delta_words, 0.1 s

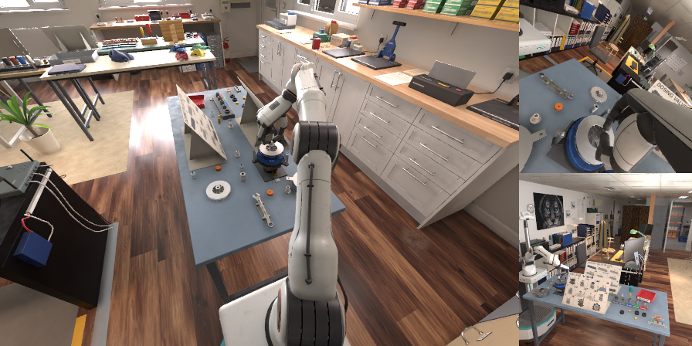R 50 530 719, -1 100 1, -92 0 -40, 0, tips 25 51 155, 26 79 156, 9 64 89, -15 61 80, -31 59 72. Base. Head -22 45. Camera 689, 0 71 71, 100 0 0

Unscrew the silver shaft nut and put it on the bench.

R right 1 down 2 near 1 tipaway 0t500499500i500501500m500500500r500500500l501500500 B500500500
